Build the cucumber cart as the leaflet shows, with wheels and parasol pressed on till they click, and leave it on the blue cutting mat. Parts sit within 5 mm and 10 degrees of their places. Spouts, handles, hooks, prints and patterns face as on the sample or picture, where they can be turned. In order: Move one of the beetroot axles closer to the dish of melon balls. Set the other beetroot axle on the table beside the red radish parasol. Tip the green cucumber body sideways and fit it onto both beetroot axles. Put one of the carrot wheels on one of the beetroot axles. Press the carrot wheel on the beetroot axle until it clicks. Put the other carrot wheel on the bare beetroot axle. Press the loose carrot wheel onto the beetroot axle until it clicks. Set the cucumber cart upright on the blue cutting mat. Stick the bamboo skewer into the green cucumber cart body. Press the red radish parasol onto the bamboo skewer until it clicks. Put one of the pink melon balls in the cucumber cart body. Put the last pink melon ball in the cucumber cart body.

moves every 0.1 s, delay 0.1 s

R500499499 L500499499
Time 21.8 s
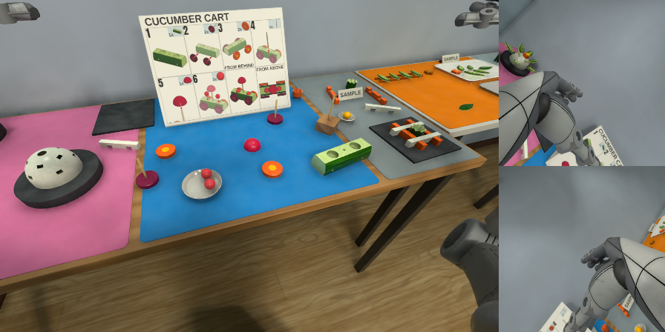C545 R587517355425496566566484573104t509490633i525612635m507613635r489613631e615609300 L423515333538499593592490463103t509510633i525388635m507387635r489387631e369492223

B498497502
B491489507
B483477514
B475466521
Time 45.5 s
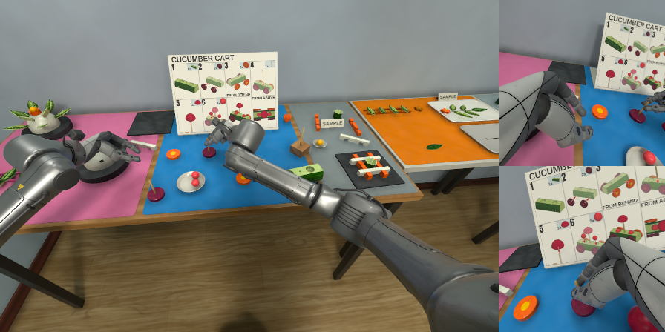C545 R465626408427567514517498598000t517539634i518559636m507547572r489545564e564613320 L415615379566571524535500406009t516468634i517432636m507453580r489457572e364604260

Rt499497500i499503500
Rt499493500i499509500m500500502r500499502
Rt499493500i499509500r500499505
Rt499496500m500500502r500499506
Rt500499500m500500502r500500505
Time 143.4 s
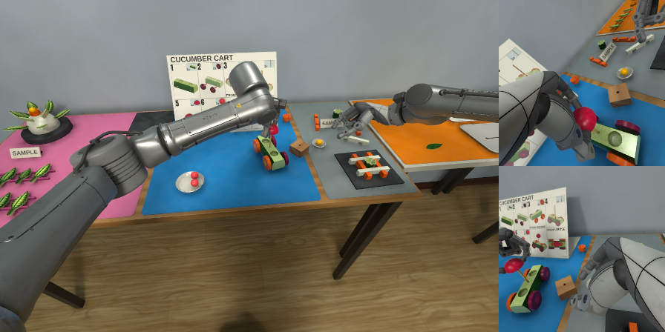C545 R571607398430571494491500600017t515528634i517574635m507547581r489544571e637541298 L519611403508600499458503409024t515478621i517424623m507451568r489453561e434578327

Lt502472492
Lt503472492
Lt503472492
L498501498501500500500t501483496i502518494
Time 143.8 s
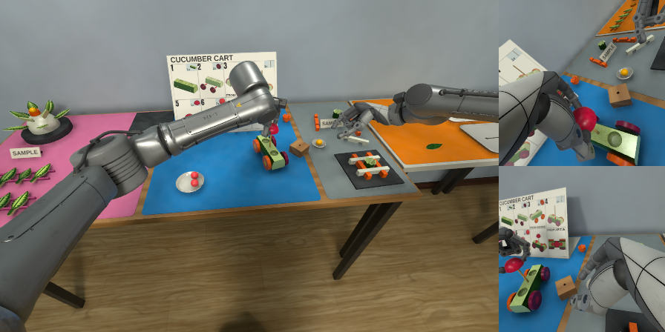C545 R571607398430571494491500600017t515528634i517574635m507547581r489544571e637541298 L519610403508600499458503409024t515478621i518423623m507451568r489453561e434578327

L498501497502500499500t500497500i500503500
L497500496503500498500t500501500i500500501
L496499495504500497500i501500500
L497499495503500498500t500499500
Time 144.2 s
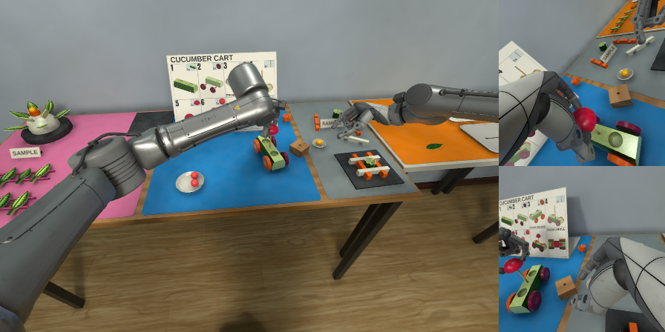C545 R571607398430571494491500600017t515528634i517574635m507547581r489544571e637541298 L519610403509600502458506409026t515479622i517422624m507451568r489453561e432579327

L498499497502500499500i500501499
Lm500502512r500503510
Lm500502511
Lr500502507
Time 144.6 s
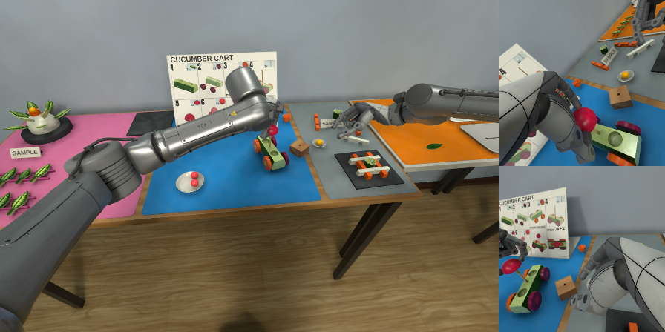C545 R571607398430571494491500600017t515528634i517574635m507547581r489544571e638541298 L518610402511599505458509410026t515480622i517422623m507452570r489454563e430581326

Lm500499501
hold
L498500499
hold
hold
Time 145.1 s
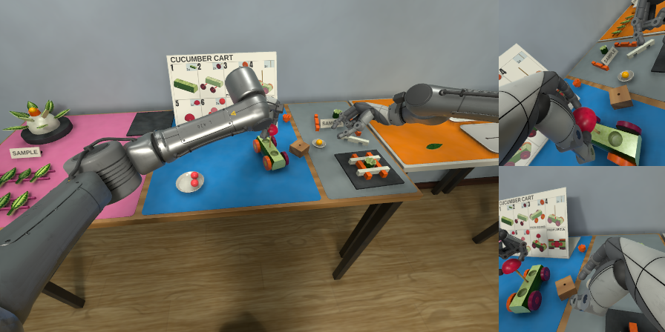C545 R571607398430571494491500600017t515528634i517574635m507547581r489544571e638541298 L518610402511599505458509410026t515480622i517422623m507453578r489456570e430581326

L499499499
hold
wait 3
L501499501498500501500
L502499503497500502500
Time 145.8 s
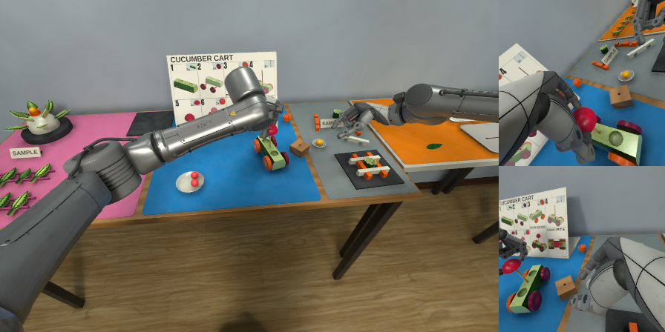C545 R571607398430571494491500600017t515528634i517574635m507547581r489544571e638541298 L518610402511599505458509410026t515480622i517422623m507453578r489456570e430581326

L503499503496500503500
L503499503497500503500
hold
hold
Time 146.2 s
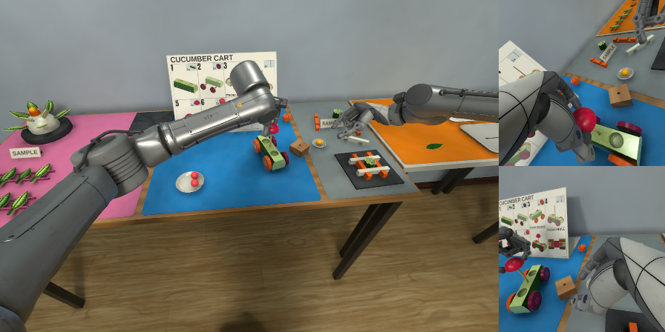C545 R571607398430571494491500600017t515528634i517574635m507547581r489544571e637541298 L519610403507600500458503409026t515480622i517422623m507453578r489456570e434577327

L498499499500500500500
hold
hold
hold
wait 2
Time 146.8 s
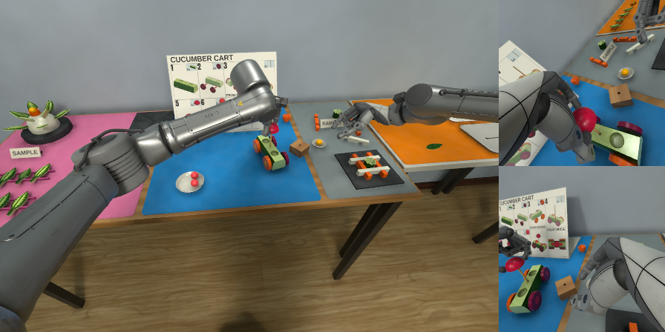C545 R571607398430571494491500600017t515528634i517574635m507547581r489544571e637541298 L519610404507600499458502409026t515480622i517422623m507453578r489456570e435577327

L500500499500500501500
L501500500499500501500t500499500i500501500
hold
Lt500501500i500499500
hold
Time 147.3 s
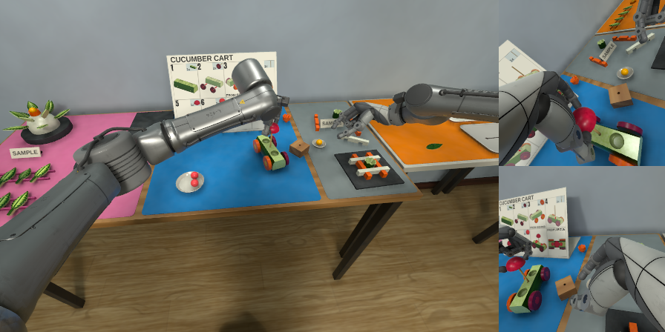C545 R571607398430571494491500600017t515528634i517574635m507547581r489544571e637541298 L520610404506600498458501409026t515480622i517421623m507453578r489456570e436576328

Lt500501500i500499500
Lt500501501i500498500
Lt499504504i500497501
Lt499503503
Lt500501501i500497502m500500501r500500501
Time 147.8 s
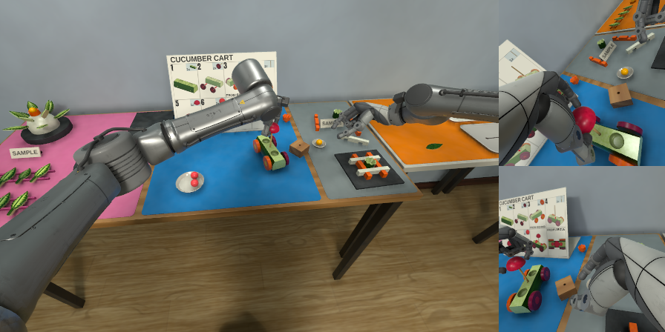C545 R571607398430571494491500600017t515528634i517574635m507547581r489544571e637541298 L520610404506600498458501409031t514483624i517418624m507453578r489456570e436576327

Li499498501
Li499498501m500500502
Lr500500501
hold
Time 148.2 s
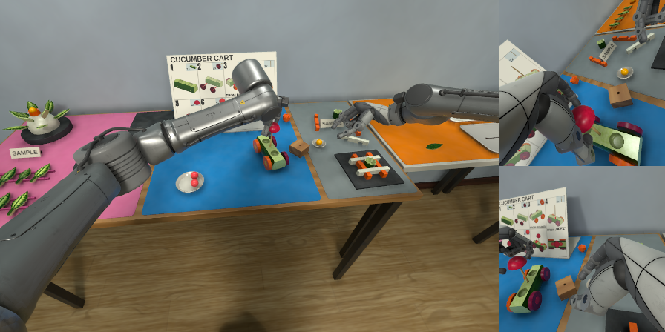C545 R571607398430571494491500600017t515528634i517574635m507547581r489544571e638541297 L520610404506600499458501409032t514483624i516416625m507453580r489456571e436576327

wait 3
L499499500
L499499501501499499500
hold
L500499499500500499500
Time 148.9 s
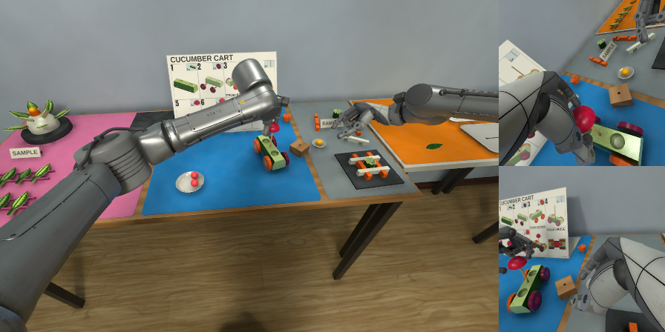C545 R571607398430571494491500600017t515528634i517574635m507547581r489544571e637541297 L520610404506600499458502409033t514483624i516415625m507453580r489456571e436576327

L500498499
Lt501497498i501503498
Lt501493498i501507498
Lt502491499i501510499
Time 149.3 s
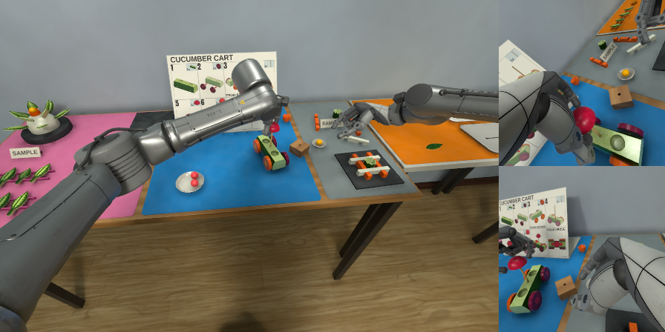C545 R571607398430571494491500600017t515528634i517574635m507547581r489544571e637541297 L520610404507600499458502409031t514482624i516416625m507453580r489456571e436576327

Lt502491500i501510500
Lt499502501i500502499m500500499r500500499
Lm500500498r500500498
Li500500498m500500497r500500497
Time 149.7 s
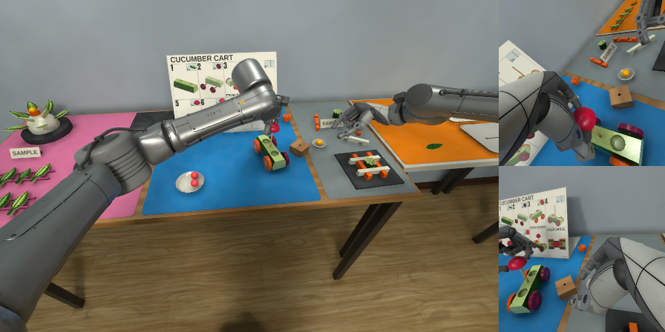C545 R571607398430571494491500600017t515528634i517574635m507547581r489544571e638541298 L520610405507600499458502409026t515479623i517421625m507453580r489456571e436576327

Lt500498499i500501500
Lt500497498i500501500m500500498
Lr500500499
Li500502499
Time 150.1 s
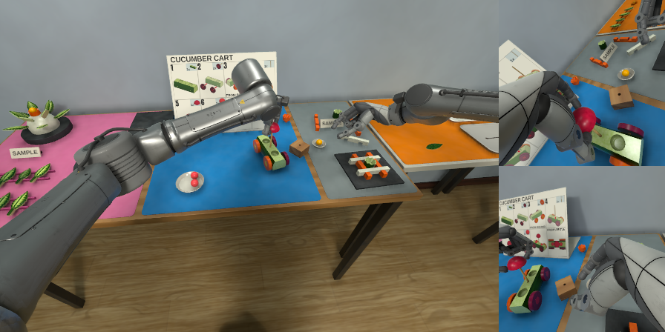C545 R571607398430571494491500600017t515528634i517574635m507547581r489544571e638541298 L520610404507600499458502409027t515480623i517421624m507453577r489456568e436576327

hold
Lt500498500
Li500502500
Lt500499500i500501500
Li500501500
Li500501500
hold
hold
Li500501500
hold
hold
Li500501499
L499499498
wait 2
